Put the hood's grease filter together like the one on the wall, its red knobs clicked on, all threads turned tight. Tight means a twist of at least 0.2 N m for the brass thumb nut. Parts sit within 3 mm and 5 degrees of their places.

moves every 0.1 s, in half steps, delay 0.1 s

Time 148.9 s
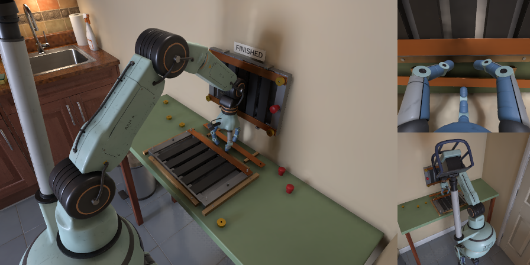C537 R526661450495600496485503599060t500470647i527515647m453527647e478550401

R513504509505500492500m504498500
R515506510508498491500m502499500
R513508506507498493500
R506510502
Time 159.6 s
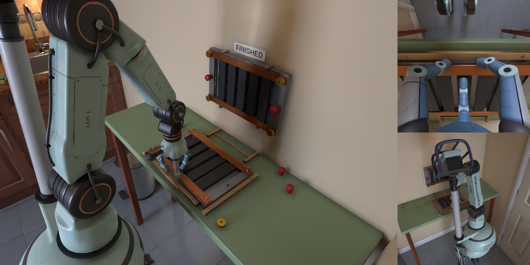C537 R479659411502600501484499599048t500464646i532516646m479512647e447524371

R513466484502494501500i500501500m491505500
R533470457500484500500t500499500i500502500m489507499
R549480436497476501500
R555492426497474501500
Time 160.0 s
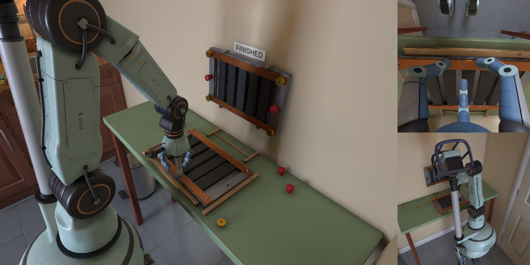C537 R482653406501600502479498598053t500464646i532517646m473515647e443523366

R558500423500472500500m498501500
R560502420498470499500
R561502418498470499500
R560502420497472501500
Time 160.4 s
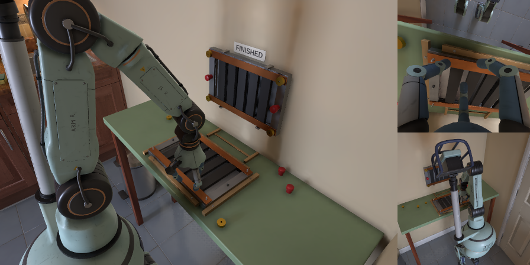C537 R496651388500600502456498590058t500463646i532518646m468519646e445523364

R559502421496472499500
R562502421497470498500
R555502426498474499500
R547500435497478501500
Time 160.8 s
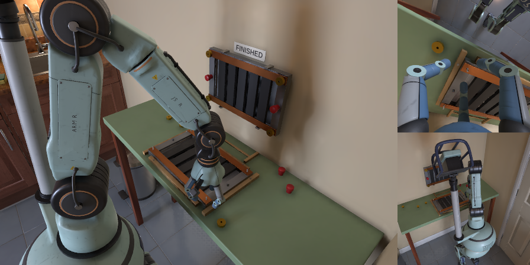C537 R508652371500600502438499578058t500463646i532518646m468519646e452524364

R537500450497482501500
R525502469498488499500
R514502483498494499500
R504500493498498499500
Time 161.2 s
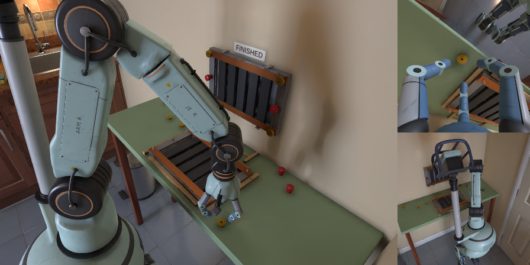C537 R516652361499600501429499571058t500463646i532518646m468519646e457526363

R501500498
hold
hold
hold
R498514499t500511500i490495500m510494500
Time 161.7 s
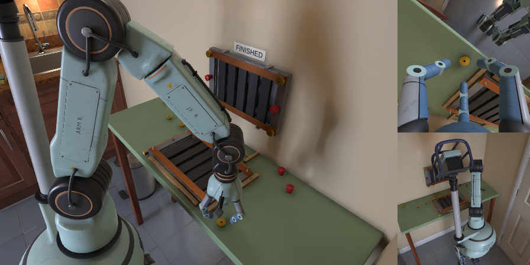C537 R516652361499600500429499570058t500463646i532518646m468519646e457526363

R497528498
R498532499498500499500t500508500i493496500m507496500
R498534499t500507497i490494496m511494496
R498532499t500502500i497499500m503499500
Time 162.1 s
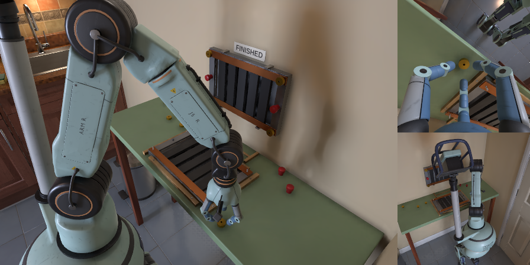C537 R515657360500600500429500571039t500473646i524514646m476514647e460527363

R498528499t500509497i488493495m513493495
R500522500t500519492i477487487m523487487
R500518500t500502500i496498499m504497499
R500510500t500493504i507505505m492505505
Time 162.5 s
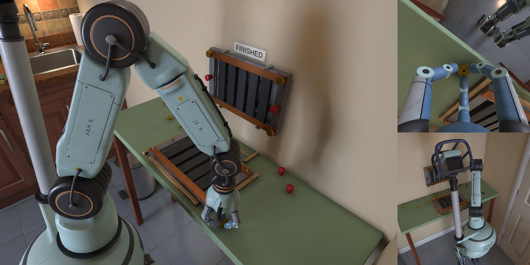C537 R515663360500600500429500570014t500485642i514507642m487507642e465529364

Rt500488506i510507506m490507506
R501512498t500486506i511508506m488508506
Ri505504502m495504502
Rt500498501i500500499m500500499
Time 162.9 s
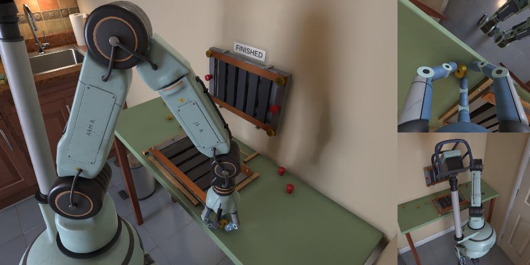C537 R515664360500600500429500570035t500474647i522513647m478513648e467529364

Rt500508499i494496499m507496499
Rm507496499
Rt500509499
Rt500507499i495497500m505497500
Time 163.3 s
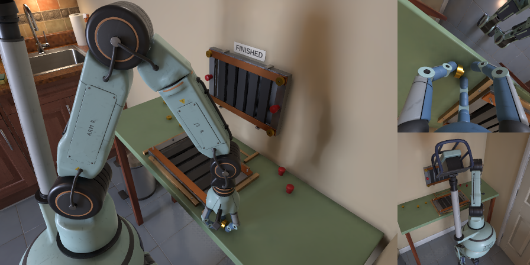C537 R515664360500600500429500570026t500478647i519511647m483510647e467529364

Rt500506500i495497500m505497500
Rt500506500i495497500
Rt500500499i495497500m500499500
Rt500499499i495497500
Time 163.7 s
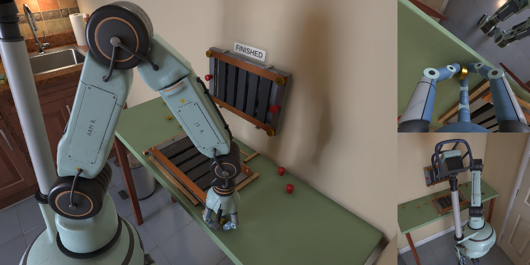C537 R515664360500600500429500570017t500484647i514508647m486509647e467529364

Ri495497499
Rt500506498i497498497m506496497
Rt500511496i493496495m512494494
Rt500514494i489493492m517491491
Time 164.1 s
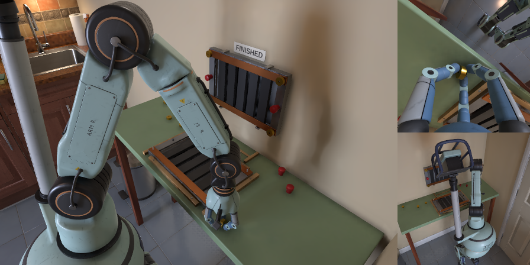C537 R515664360500600500429500571014t500484647i511506647m486508647e467529364

R500496500t500511496i490494494m513492493
R500482500t500508497i491495496m510493495
R499464502500498500500
R493444510500490500500
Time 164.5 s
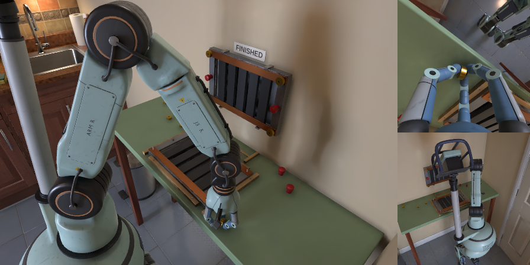C537 R515662360500600500429500571013t500485647i511506646m487508647e465529363

R487434520500478500500i491495495
R478452538500460500500
R469480554500442500500t500510495i490494494m511492493
R465496561502436501500t500511495i489494494m513491493
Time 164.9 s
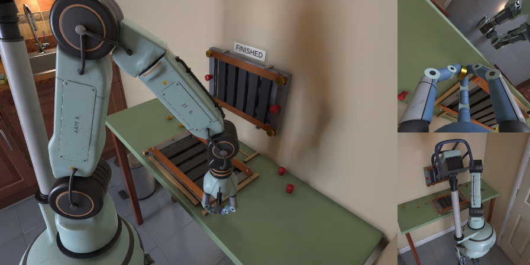C537 R512650366501600499415501552013t500485647i511506646m487508647e451524364

R466500559502438501500t500512494i488493493m514491492
R469502551500444500500
R475504541500456500500
R483510530502470501500t500510495i490494494m512492493
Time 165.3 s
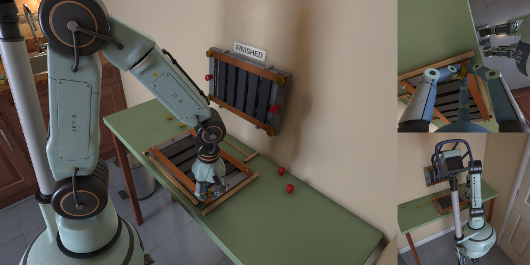C537 R505650379501600499401501510012t500485647i511506646m487508647e447523365

R490514515502484501500t500508496i492495495m510493494
R497510505
hold
Rm509493495
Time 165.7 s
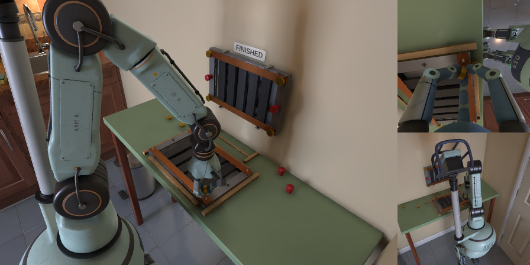C537 R503653382500600500400500499013t500485647i511506646m487508646e449524366

hold
hold
R514500490500506500500
R529500481500514500500
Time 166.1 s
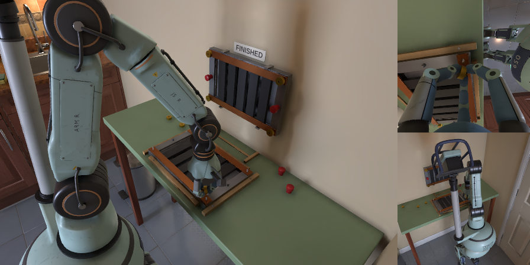C537 R504653381501600500400501501013t500485647i511506646m487508647e449524366

R547500469500522500500
R559500457500528500500
R568500451500532500500
R570502452500534500500
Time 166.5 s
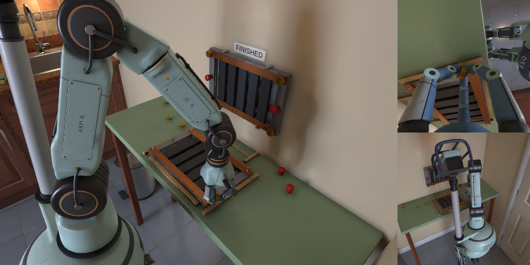C537 R516653372500600501402500521013t500485647i511506646m487508647e457526365

R566508455498532499500t500510495i491495495m511492494
R559516457498528499500t500510496i491495496m510493495
R538532472498518499500t500511495i490495495m512492494
R520544484498510499500t500509496i491495496m510493495
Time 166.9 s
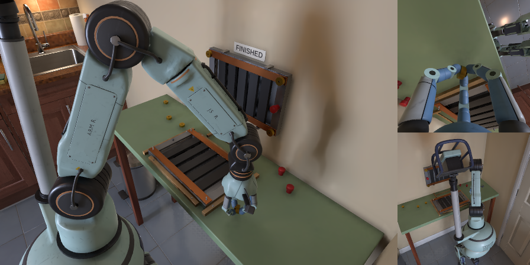C537 R527655364500600500408500539013t500485647i511506646m487508647e466529364

R508538496i492495496
R503526499
R499514502
hold
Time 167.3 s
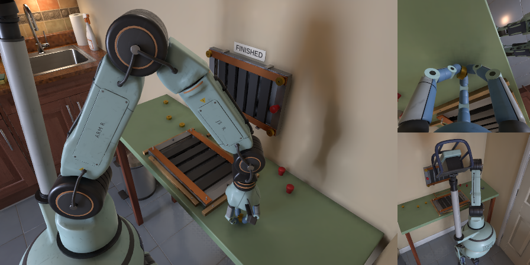C537 R529663363500600500409500542013t500485647i511507646m487508647e474533364

hold
hold
R500502500500502500500
R500504500
R500506500
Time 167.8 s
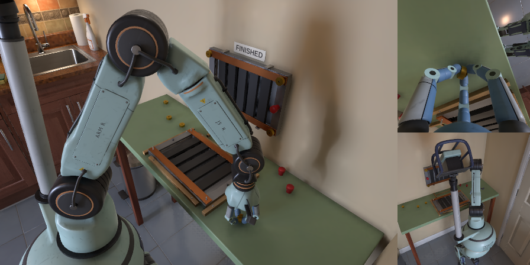C537 R529663363500600500409500542013t500485647i511507646m487508647e474533364

R500508500
R500508500
R500500500
Rt499510496i491494495m511492494
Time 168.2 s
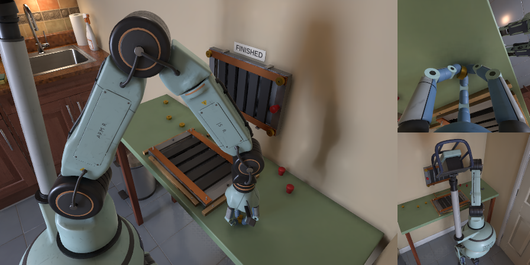C537 R529664363500600500410500543013t500485647i511506646m487508647e475534364

hold
hold
hold
hold
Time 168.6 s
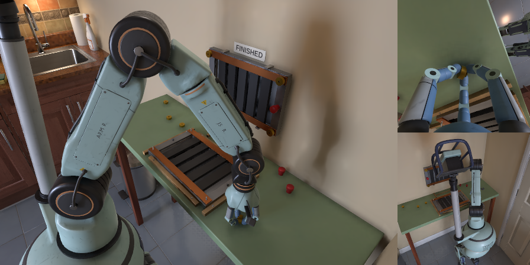C537 R529664363500600500410500543013t500485647i511506646m487508647e475534364

Rt499509495m510493494
Rt500504498i496498498m505497498
Rt500499500i501500500m499500500
Rt500497500i502501500m498501500
Rt500496500i504502500m496502500
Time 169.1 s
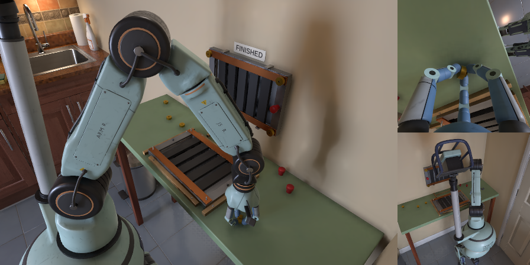C537 R529664363500600500410500543016t500483647i512507647m486509647e475534364

Rt500488500i512507500m489506500
Rt500484500i517510500m485508500
Ri513508500
Rt500494499m493503499
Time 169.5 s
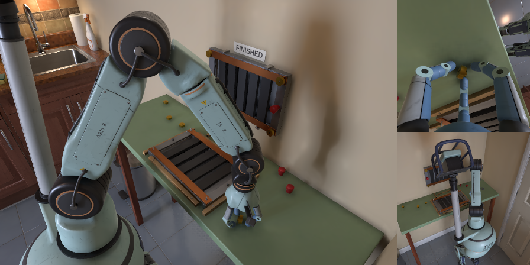C537 R529664363500600500410500543041t500470647i524514647m476514647e475534364

hold
hold
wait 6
R500496500
R500492500
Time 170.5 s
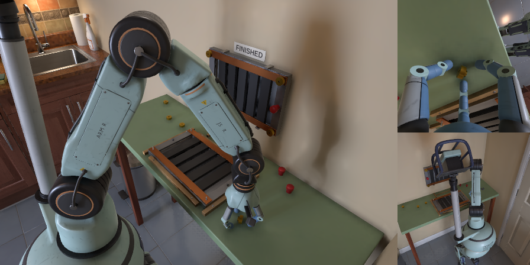C537 R529664363500600500410500543050t500467646i529517647m471516646e474534364

R500492500
R500490500
R500490500
R500492500
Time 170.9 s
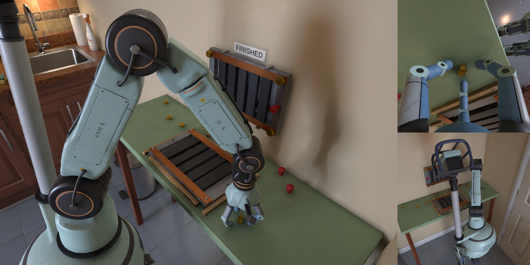C537 R529662363500600500410500543050t500467646i529517647m471516646e473533364

R500494500
hold
hold
R490502508
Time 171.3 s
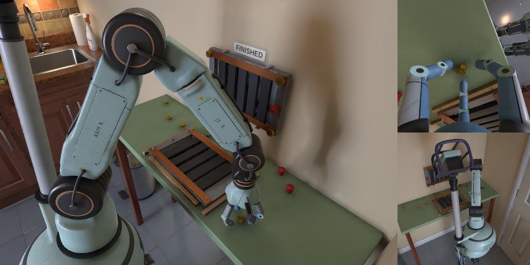C537 R529661363500600500410500543050t500467646i529517647m471516646e472532364

R481504514
R480504513
R482502510
R483498508
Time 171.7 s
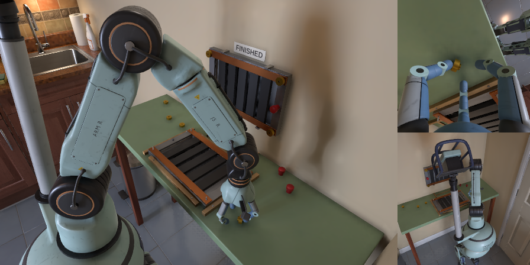C537 R525662365500600500410500543050t500467646i529517647m471516646e471532365

R485496505
R498488499
R512478496
R520478492
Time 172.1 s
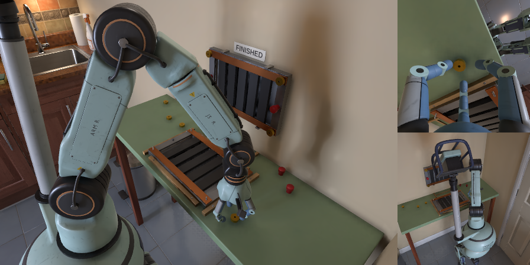C537 R524660366500600500410500543050t500467646i529517647m471516646e468530365

R521486490
R514496493
hold
R500500500
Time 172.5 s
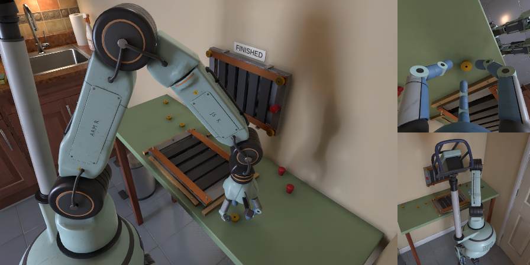C537 R527657364500600500410500543050t500467646i529517647m471516646e469530364

hold
hold
R494514501t500504500i496498500m504498500
R490528501
R492532502t500504500i496498500
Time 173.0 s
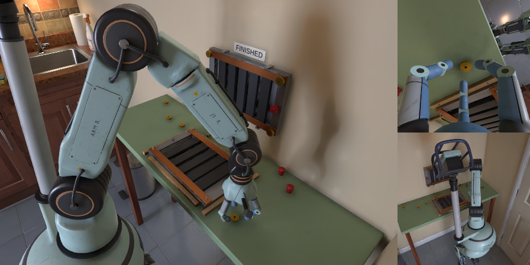C537 R526659365500600500410500543047t500469646i527516647m473515646e469531365

R497524501
R500514500t500505498i493496497m506497498
Rt500502500i497498499m502499500
Rt500505499i493496498m507496498
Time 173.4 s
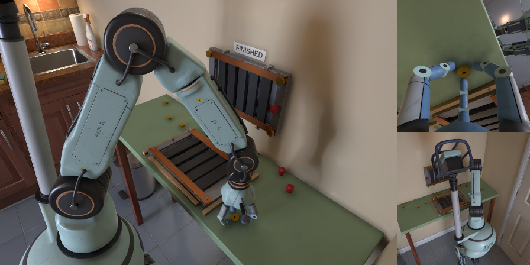C537 R526664365500600500410500543035t500474645i521512645m478513645e472532365

Rt500498501i503502501m498501501
Rt500503501i499499502m502499501
Ri499499502m501499502
R500502500
Rt500505500i496497500m504498500
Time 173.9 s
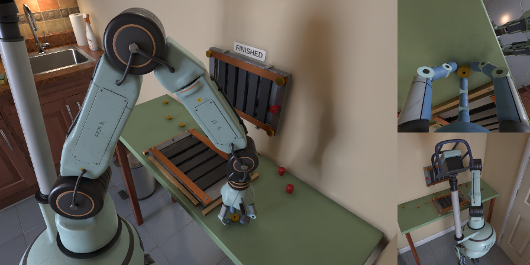C537 R526664365500600500410500543031t500477647i520512647m479512647e472532365

Rt500505500i495497500m505498500
Rt500505500i495497500m505497500
Rt500505500i499500500m501500500
Rt500504498i495497497m505497497
Rt500507496i489494494m510494494
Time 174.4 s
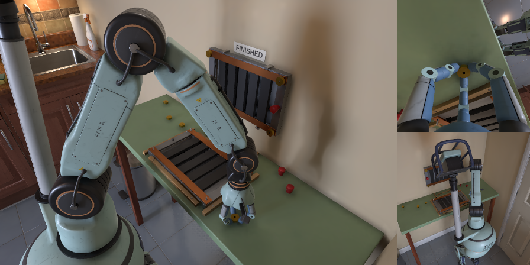C537 R526664365500600500410500543023t500482647i517510648m482510647e472533365

R500498500t500510494i485491491m515491491
R500478500t500510495i486492492m514492493
R498456503502498501500
R482440512502490501500m513493494
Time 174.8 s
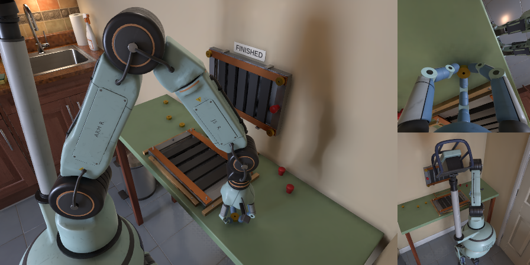C537 R526661365500600500409500543021t500482646i516509646m484509646e469531365

R464436526500480500500
R437456545500466500500
R421484556500456500500
R422498557500456500500
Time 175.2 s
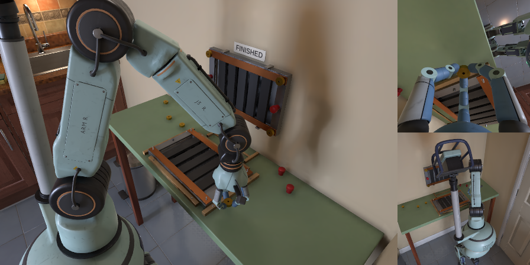C537 R516650372501600500403501524021t500482646i516509646m484509646e453525365

R435502548501464503500
R455510533501476503500
R475514517502486501500
R490510508
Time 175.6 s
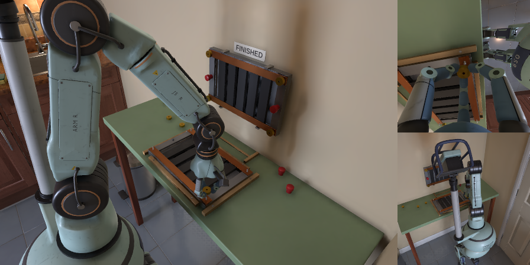C537 R504651381500600500400500502021t500482646i516509646m484509646e448524365

hold
hold
Ri488492494
hold
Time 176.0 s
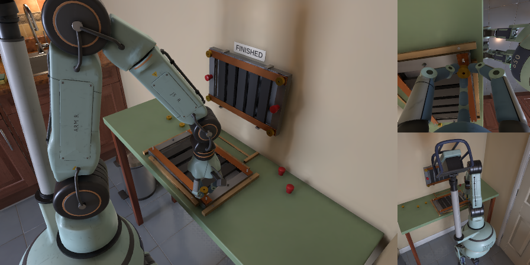C537 R503652382500600500400500500021t500482646i516509646m484509646e448524365

hold
R507504490
R511510483
R510516488
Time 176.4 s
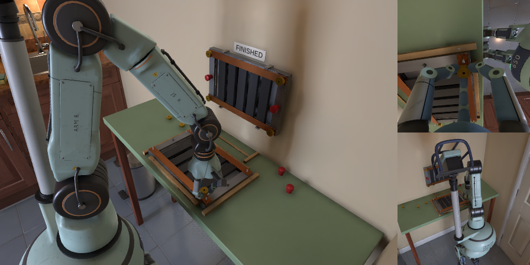C537 R503653381500600500400500500021t500482646i516509646m484510646e449524365

R506518494
R501516498
R498512499
R500508500
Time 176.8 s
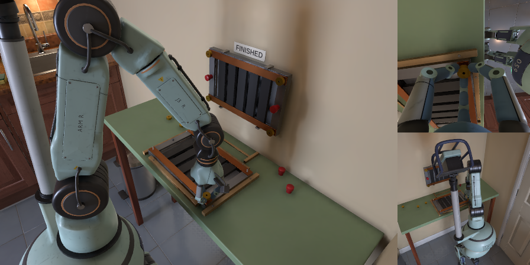C537 R505656379500600500400500500021t500482646i516509646m484510646e453525366

hold
hold
R500502500500550500500t500511495i485491492m515490492
R500502500500600500500t500512495
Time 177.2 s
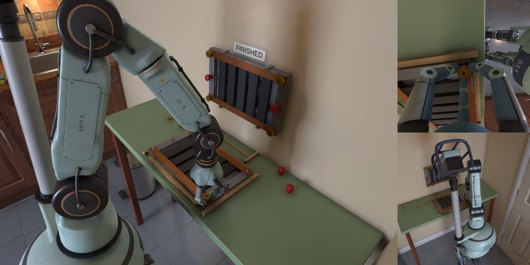C537 R505657379500600500400500504021t500482646i516509646m484510646e453525367

R500502500500618500500
R500502500500618500500
R500502500499620502500
R500502500499620502500
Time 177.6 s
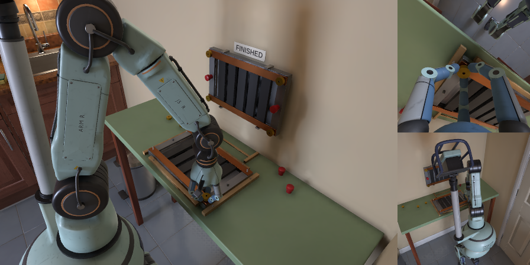C537 R505657379500600500439500579020t500482646i516509646m484510646e453525367

R500502500500620500500
R500500500500618500500
R501500498500620500500
R500502500500620500500
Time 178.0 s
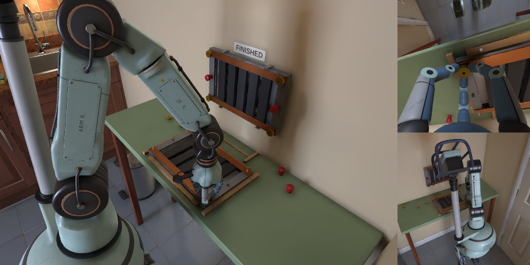C537 R505657379500600500523500597020t500482646i516508646m484509646e453525367

R500502500500622500500
R500502500500618500500
R500500500500618500500
R500500500500618500500
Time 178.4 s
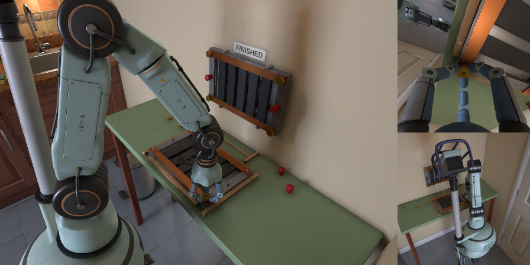C537 R505657379500600500591500542020t500482646i516508646m484509646e454525367

R500502500501620498500
R500502500501618498500
R500500500500618500500
R500500500500620500500
